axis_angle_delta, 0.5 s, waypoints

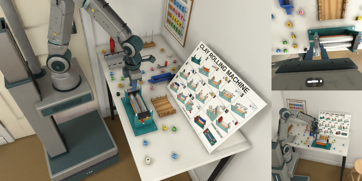R 327 -313 118, 0 0 -100, -14 -99 0, 24. Camera 25 -932 796, 32 62 -72, 89 -46 0

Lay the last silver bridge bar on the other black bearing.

position: 0.0 0.0 0.9
